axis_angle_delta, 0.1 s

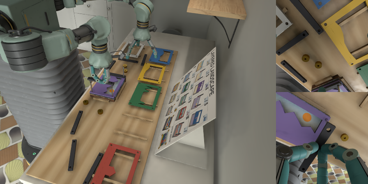R 445 -105 949, -1 -1 -100, -1 -100 1, 3, tips 0 -16 145, 6 4 146, -4 4 146. L 527 215 927, -3 0 -100, 100 -8 -3, 142, tips 0 89 143, 77 -45 143, -76 -44 143. Base. Camera 770 -735 1499, -19 73 -66, 96 28 3

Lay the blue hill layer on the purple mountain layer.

right position: 0.0 0.0 -0.1; rotation: 0.78 -0.61 -0.14 0.5; gripper: 2.5; thumb: 0.0 2.2 -1.3; index: -2.9 -1.7 -2.6; middle: 2.9 -1.8 -2.8
left position: 3.9 5.9 -2.2; rotation: -0.02 -0.03 -1.00 34.2; thumb: 0.0 -0.1 0.0; index: -0.1 0.0 0.1; middle: 0.0 0.0 0.0
base: 0.0 0.0 0.0
